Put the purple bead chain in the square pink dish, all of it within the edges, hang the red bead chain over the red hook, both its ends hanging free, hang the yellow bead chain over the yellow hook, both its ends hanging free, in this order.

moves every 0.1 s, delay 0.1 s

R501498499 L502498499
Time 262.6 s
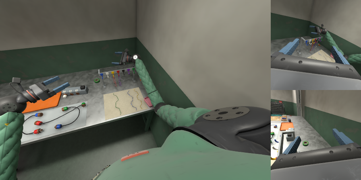C547 R445610454402507520516464592110e551660342 L393589351556507583583490445110e358658203

hold
L504496501501501500500
R502499500 L508492503503502499500e499500509
R502499500 L513488505505502497500e498499511
L517484506507503496500e499500514
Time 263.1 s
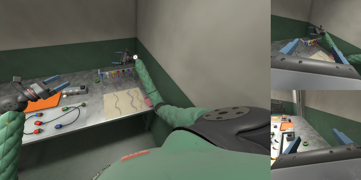C547 R445610454402507520516464592110e551660342 L395586352558502582581491443110e357658205

L521479507509504495500e499500518
L523475509510505493500e498499521
L525472510511505492500e498498523
L527469511512504491500e498498526
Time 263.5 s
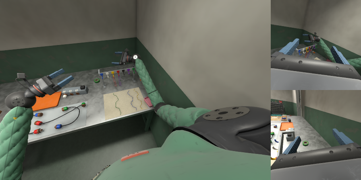C547 R445610454402507520516464592110e551660342 L405576356563485577576492436110e356657212

L528467511512503489500e499497528
L527467512512502487500e499497530
L526467514511502486500e499496533
L524470517509500486500e500495535
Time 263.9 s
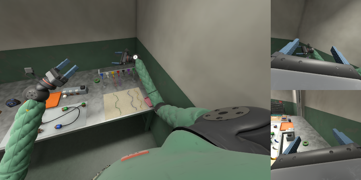C547 R445610454402507520516464592110e551660342 L416563362560461570572489432110e353654223

L522472519507498485500e501493536
L522477521504497485500e501493537
L522483525501496486500e501492538
L521490528498494487500e502490538
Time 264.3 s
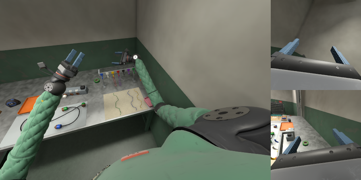C547 R445610454402507520516464592110e551660341 L425553372547444569571478434110e351649238

L521498530494493488500e502489536
L522507531490492491500e501487536
L524516533486491494500e499484536
L526525532483491497500e498481535
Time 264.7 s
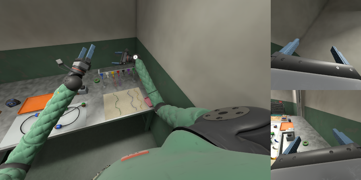C547 R445610454402507520516464592110e551660341 L434556386530449581574459447110e351643253

L528534529481491500500e498479534
L530542526479492503500e497477533
L530548521477493506500e497475533
L529552515476494509500e497475531
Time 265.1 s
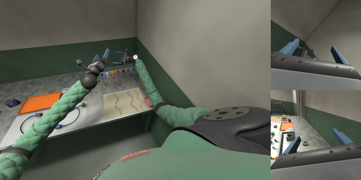C547 R445610454402507520516464592110e551660341 L447575398520477595581449471110e350634267

L526555509476495512500e497474529
L523556504476495514500e498473529
L520555498477496515500e498474527
L515552492478498515500e499475524
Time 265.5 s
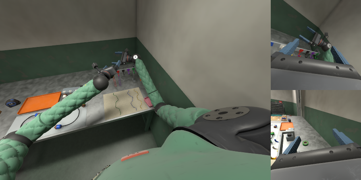C547 R445610454402507520516464592110e551660341 L457600401513515598592460494110e350624279

L510549489479498516500e499477521
L505544487481499515500e500479518
L502539485482499515500e500480517
L499532485485499513500e500483514
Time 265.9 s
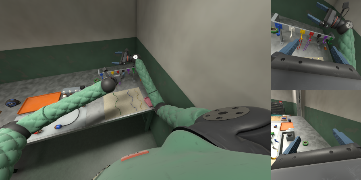C547 R445610454402507520516464592110e551660341 L460620396504544590598482504110e350615286

L499527486487500511500e501486512
L498520488489500509500e501489509
L497514491492500507500e501491507
L498508493495500505500
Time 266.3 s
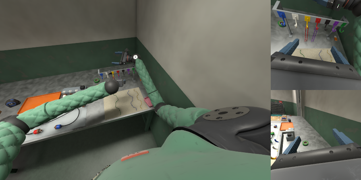C547 R445610454402507520516464592110e551660341 L459630391496557582600498506110e350610290

L499504495
hold
hold
hold
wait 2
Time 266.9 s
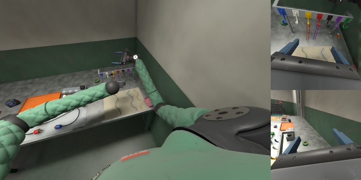C547 R445610454402507520516464592110e551660341 L459632390495559581600500506110e350610291

L499497498
hold
L499497498
hold
hold
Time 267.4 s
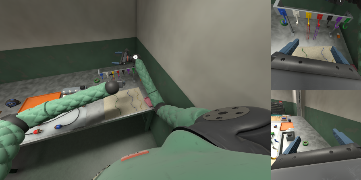C547 R445610454402507520516464592110e551660341 L459631390495559581600500506110e350610291

R498493500499500500500 L500500501500500500460
R495487501497500501500 L500502504500500500460
R491478504495501501500 L499505509500500500460
R487469506492501502500 L499509515500500500460
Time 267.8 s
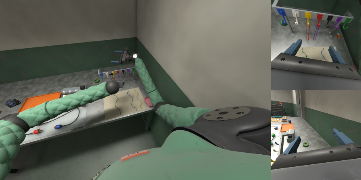C547 R443606455402507520517468593110e549658343 L459632393495559581600500506072e350610291

R483459509489501502500 L499513522500500500460
R481453511487501502500 L499516526500500500477
R482448512487501503500 L498518529
R485449512488501503500 L498518529
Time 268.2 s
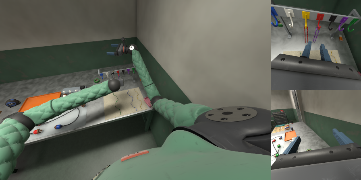C547 R436587460402507520519486597110e540649354 L458640404495559580600500506030e354611294

R486447513489501501500 L499516526
R488447514490501498500 L499513523
R490448514494501495500 L498511519
R492448514497501492500 L499510518
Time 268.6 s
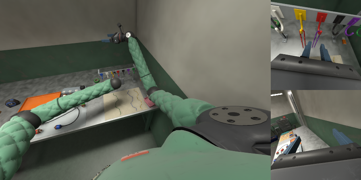C547 R430565467403512520520500598110e534632367 L458647415495559580600500506030e359613297

R494451514498500491500 L499508516
R496449515499500491500 L499507515
R496449515499500490500 L499505510
R498448515498501490500 L499503506500500500470
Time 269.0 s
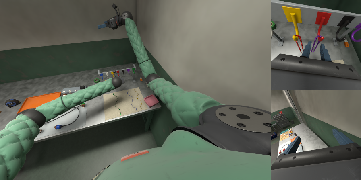C548 R428544474405526519520500598110e531610380 L458651422495559580600500506030e362613299

R498449514498501490500
R499448515499500490500
R499449515499500491500
R499450516498500491500
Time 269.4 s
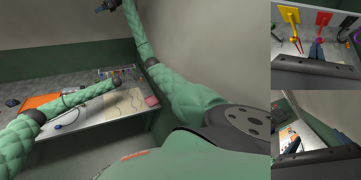C548 R428522482410540519520500598110e526582389 L458651422495559580600500506004e362613299

R498458513498500492500
R499463510499501493500
R499475506500501495500
R499484502
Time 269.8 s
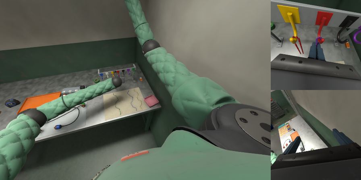C548 R428507487415549518520500598110e522560391 L458651422495559580600500506004e362613299

R499492500500500499500
hold
hold
hold
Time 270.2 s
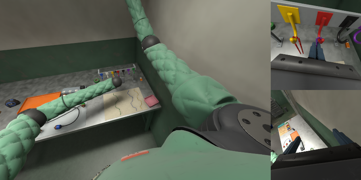C548 R428506488415550517520500598110e522557391 L458651422495559580600500506004e362613299

hold
hold
R500497497
R499496496
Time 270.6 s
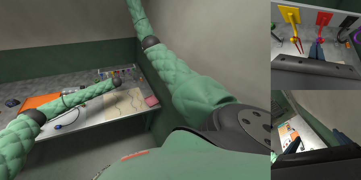C548 R428505488415550518520500598110e522557391 L458651422495559580600500506004e362613299

hold
hold
hold
hold
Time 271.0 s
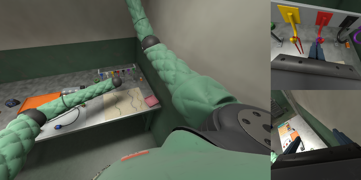C548 R427505487415550518520500598110e522557391 L458651422495559580600500506004e362613299

hold
hold
hold
hold
hold
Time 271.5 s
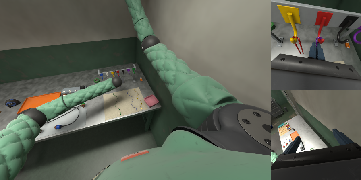C548 R427505487415550518520500598110e522557391 L458651422495559580600500506004e362613299

hold
L500495496
L500490492
L500484486
L501479482
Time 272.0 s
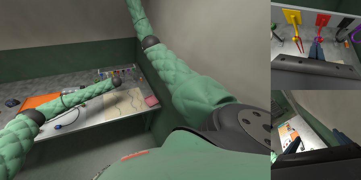C548 R427505487415550518520500598110e522557391 L458648419495559580600500506004e360612298

L500476483
R500498497 L500474485
L500472491
L501469495
